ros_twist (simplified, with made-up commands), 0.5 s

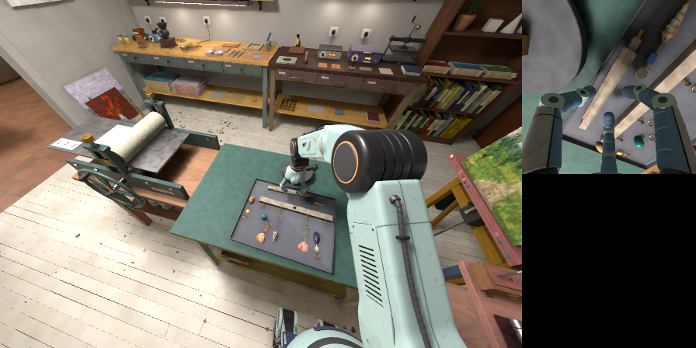R 538 201 58, 0 0 -100, -100 -1 0, 45, tips 0 -30 147, 27 15 146, -27 15 146. Base. Camera 47 229 729, 62 16 -77, 24 -97 0

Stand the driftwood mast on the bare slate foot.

twist: {linear: {x: -0.001, y: 0.007, z: -0.005}, angular: {x: 0.00, y: 0.00, z: 0.00}}
gripper: {position: 0.046}
thumb: {thumb_x: 0.000, thumb_y: 0.000, thumb_z: 0.000}
index: {index_x: 0.000, index_y: 0.000, index_z: 0.000}
middle: {middle_x: 0.000, middle_y: 0.000, middle_z: 0.000}
cmd_vel: {linear: {x: 0.000, y: 0.000}, angular: {z: 0.000}}
